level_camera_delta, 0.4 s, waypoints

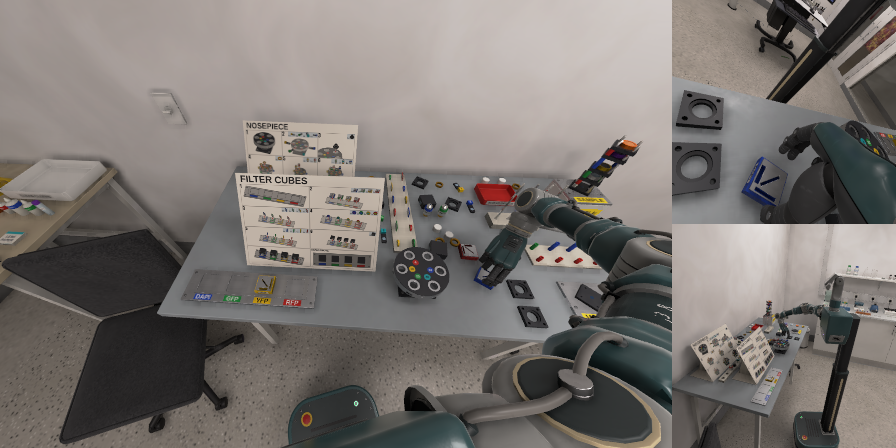R 467 628 321, 0 100 0, -61 0 -79, 65, tips 15 7 125, 24 87 126, 6 87 126, -10 40 66, -22 39 60. Base. Head -14 51. Camera 678, 0 78 63, 100 0 0

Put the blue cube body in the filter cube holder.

R499532499500500500501t500500500i500500500m500500500r500500500l500500500 B500500500
